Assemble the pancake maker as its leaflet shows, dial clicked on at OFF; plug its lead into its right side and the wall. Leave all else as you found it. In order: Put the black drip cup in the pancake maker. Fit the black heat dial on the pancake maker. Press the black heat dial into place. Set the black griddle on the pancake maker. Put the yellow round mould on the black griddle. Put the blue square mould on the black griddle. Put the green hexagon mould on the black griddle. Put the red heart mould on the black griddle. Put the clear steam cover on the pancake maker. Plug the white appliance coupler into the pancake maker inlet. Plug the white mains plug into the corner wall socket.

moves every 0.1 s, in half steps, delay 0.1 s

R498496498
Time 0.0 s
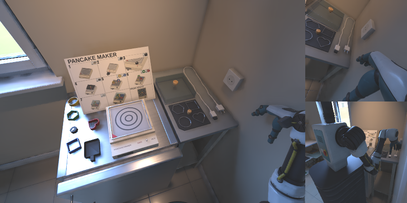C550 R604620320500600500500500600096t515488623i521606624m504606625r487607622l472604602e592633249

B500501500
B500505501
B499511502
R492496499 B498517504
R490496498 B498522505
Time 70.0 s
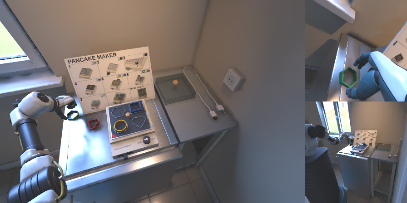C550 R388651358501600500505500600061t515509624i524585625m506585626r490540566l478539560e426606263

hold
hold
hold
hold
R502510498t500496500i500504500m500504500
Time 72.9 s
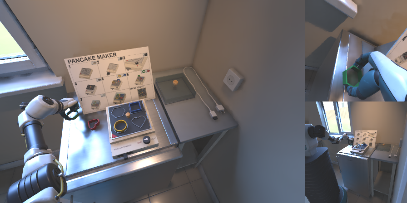C550 R388656359500600500506500600051t515514624i524579625m507580625r490540561l480539555e426606264

R528438466503516496500r500501497l500500498
R552436456503524496500
R580446471500528500500l500501498
R599460493497528504500r499501498
R612468508495530503500
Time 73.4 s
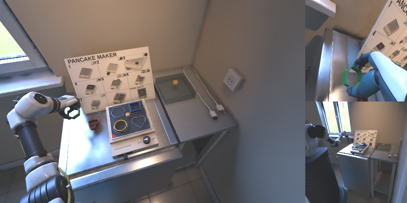C550 R401643353501600501524498597051t515514624i524579625m507579625r490541557l479540552e430614259

R612472508496530501500
R611472503498530500500t502515498r500502499l500501499
R610472499500530498500
R612476497500530498500
R612480499500530500500
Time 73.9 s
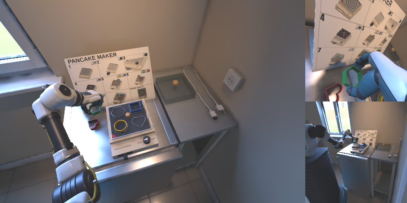C550 R429637354500600500548500588051t516514624i524579625m507579625r490543556l478541551e445618264

R606486500500530500500
R596492499500528498500
R567506498500522498500
R541516497500514500500
R519514497
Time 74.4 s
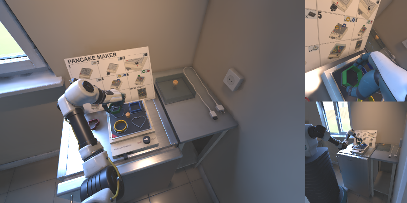C550 R452637355500600500567500574051t516514624i524579625m507579625r490543556l478541551e462619267

hold
R501498496500500498500
hold
hold
R499500496498498498500
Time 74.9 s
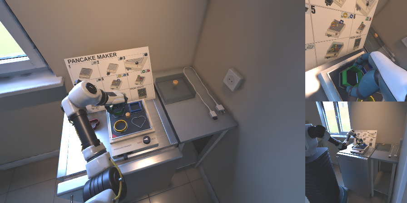C550 R454638355500600500568500573051t516514624i524579625m507579625r490543556l478541551e464620266

R497504495
R497508495
R499510496
R501512496
R500510498
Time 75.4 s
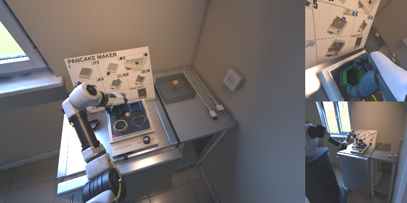C550 R454641354501600499568500574051t516514624i524579625m507579625r490543556l478541551e463621266

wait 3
Rt500508499i499496500m500496499
Rt500499500i500499500m500499500
R499494496t500498500i500502500m500502500
R499490496t500496500i500504500m500504500
R500482498t500495500i500507500m500507500r500499502l500499501
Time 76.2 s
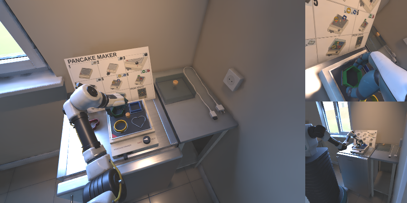C550 R454642354501600499568500574055t516511624i524581625m507581625r490543556l478541551e463621265

R498472498t500496500i500505500r500496504l501498505
R491458494498496500500i500502500m500503500r500499505l500499504
R475452490498492500500r500499503l500499503
R443466478500482500500r500501504l500500502
R414488469500472500500
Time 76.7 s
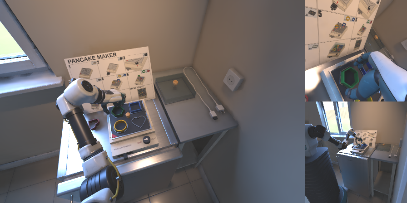C550 R449634353501600499563500578065t516507624i524586625m507587625r490541561l478539556e459620266

R399518460498466500500t500501500r500501503l501500502
R403538463498466500500r500500502
R416560471500470502500l500500502
R432568482502478502500r500499501l500500502
R451564489502484502500r500499501
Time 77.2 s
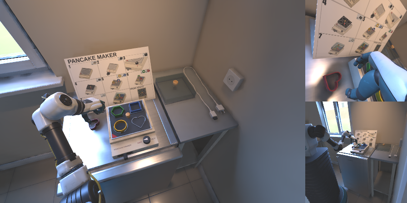C550 R426645345502600498540501592064t516508624i524586625m507587625r490541565l478539559e447625256

R468544496504490503500
R484524497504496503500
hold
hold
hold
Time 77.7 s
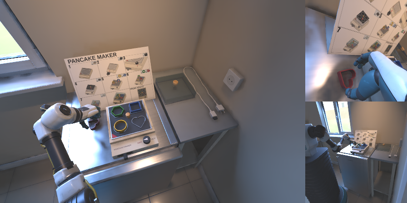C550 R421652345500600500536500593064t516508624i524586625m507587625r490540566l478539559e446627253

R500510500t499498500i500502500m499501500
R500524500
R500530498
R499528496
R499516496
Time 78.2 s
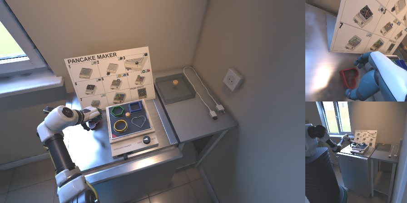C550 R422657345500600500536500593067t515506624i524588625m506587625r490540566l478539559e447628252

hold
R500496498
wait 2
Rt500506500i500494500m500495500
hold
Ri500495500m500495500
Rt500505500i500495500m500495500
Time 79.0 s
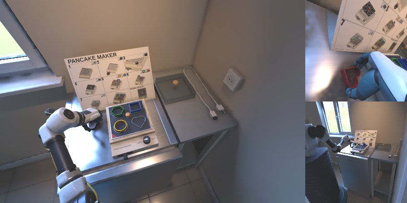C550 R422659345500600500536500593058t515510624i524583625m506583625r490540566l478539559e447628251

Rt500499500i500495500m501500500
Rt500502500i500499500m500499500
Rt501509500i499498500m500497499r500500499l500500499
Rt501515499i499496500m500494499r500500497l501500497
R498492498t501516499i499494500m500493499
R498484498i499492499m500492498r500500497l501501497
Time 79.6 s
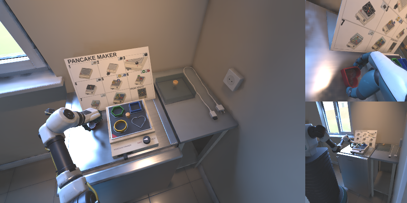C550 R422659345500600500536500593055t515512624i524581626m506582625r490540564l479539557e447628251

R499470496502496500500i499491499m500491498r500500497
R499456494500490500500l500500498
R502452490500482500500t500515498m500492499r500500497l500500498
R500454486500472500500
R501462482500464500500i499493499r500501497l500501498
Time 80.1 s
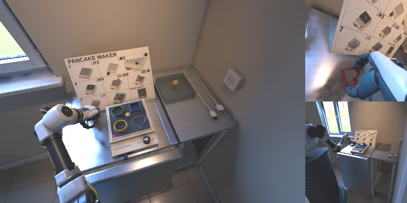C550 R421650344500600500527500596054t515512625i524580625m506581625r490540559l479540554e449628252

R500464480500460500500
R500468480500460500500
R500470480500460500500r499501499l500501499
R500474480500460500500
R500474480500460500500
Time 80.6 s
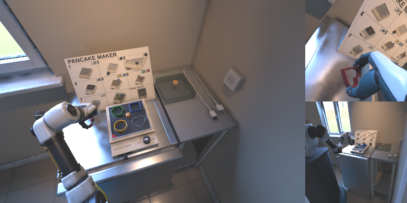C550 R421643340500600500496500600054t515512624i524580625m506581625r490541557l478541552e455630251

R500474480500460502500r500501499l500500499
R500474478498460502500
R500476480498460500500
R498476479500460500500
R498476479500460500500
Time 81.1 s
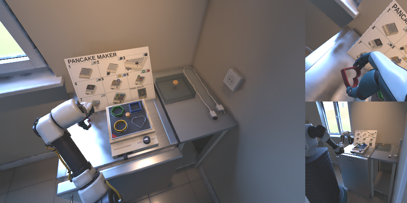C550 R421637335500600500458500591054t515512624i524580625m506581625r490543556l478542551e466630254

R500474480500460500500
R500474480500460502500
R500474480500460502500
R500476480500460500500
R499476482500464500500
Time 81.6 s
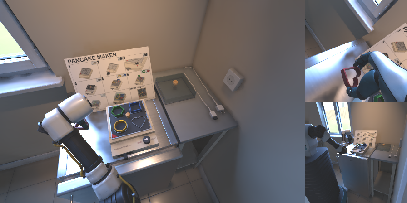C550 R421632330500600500428500570054t515512624i524580625m506581625r490543556l478542551e477626259

R499480484500470500500
R498484487500478502500
R497488491500486502500
hold
hold
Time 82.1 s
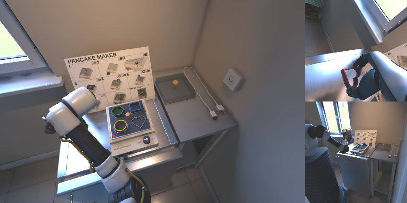C550 R421628328500600501415500553054t515512624i524580625m506581625r490543556l478542551e481623262

hold
B499499500
B498494500
B497488501
B495482501
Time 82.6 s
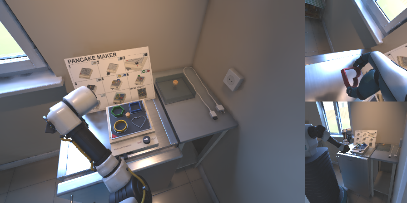C550 R422628328500600500415500553054t515512624i524580625m506581625r490543556l478542551e483623262

B493476502
R502496498500500500500 B492471502
B490466502
B489463502
R499496496 B488460503
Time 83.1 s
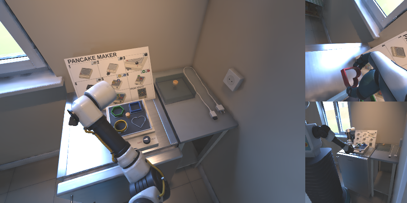C550 R436629334500600500415500552054t515512624i524580625m506581625r490543556l478542551e496623268

B488458503
B488457503
B487456503
B487457503
B488459503
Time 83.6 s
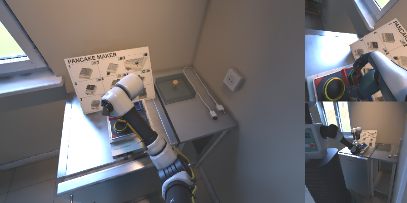C550 R457629343500600500414500551054t515512624i524580625m506581625r490543556l478542551e517623277

B489461503
B490464503
B491469502
B493474501
B494479501
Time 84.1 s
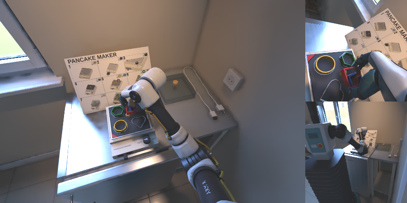C550 R475629350500600500414500551054t515512624i524580625m506581625r490543556l478542551e535623285

B495485501
Rt499515498m501493499 B497491501
hold
hold
R497498495500494500500
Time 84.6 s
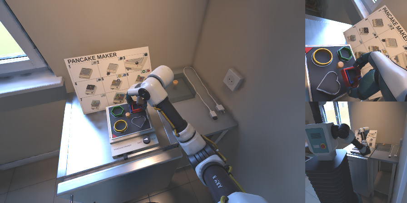C550 R480628352500600500414500550054t513512624i524580625m506582625r490543556l478542551e541623288

R501498492500486500500
R504500489500476500500
R502502486500470500500t502515499m500492499
R501502482500468500500
R499500482500466500500
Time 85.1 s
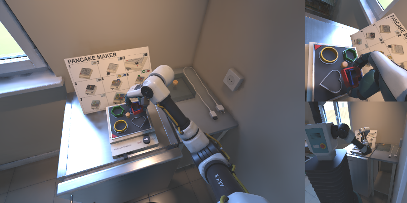C550 R480629350500600500406500534055t513512624i524580625m506582626r490543556l478542551e545621290

R501502482500464500500
R501502482500464500500
R501502484500464500500
R501504484498464500500
R501506484498464500500
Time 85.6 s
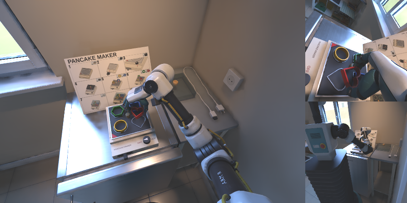C550 R480631346500600500400500503054t514512624i524580625m506582626r490543556l478542551e547619292

R501508484500464500500
R501510484500466500500
R500516486500470498500
R500522490500478498500
R499528494500488500500t502516498
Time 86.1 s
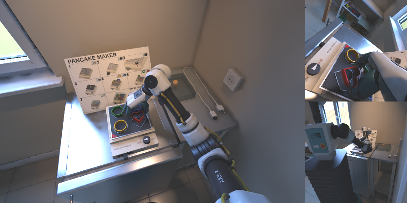C550 R480635343501600500404501474054t514512624i524580625m506582626r490543556l478542551e544618293

R499518494500494500500
R499506496
hold
hold
R500498498502500500500
R503502496504500503500
